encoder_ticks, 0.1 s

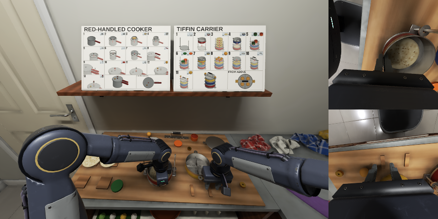R joints 8 10 15 123 -29 54 27, 348 -220 66, 0 0 -100, 4 100 0, 36. L joints -27 33 9 108 -26 54 -28, 377 13 55, 0 -1 -100, 99 15 0, 3. Torso joints 435. Base. Head 0 31. Camera 62 -1 652, 86 0 -51, 0 -100 0
2143,2162,2217,3442,1723,2659,2352,36,1739,2425,2149,3277,1751,2661,1731,3,435,0,0,2048,2048,2398

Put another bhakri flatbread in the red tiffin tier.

2145,2166,2215,3443,1720,2654,2352,36,1739,2424,2150,3277,1750,2661,1730,0,435,0,0,2048,2047,2400
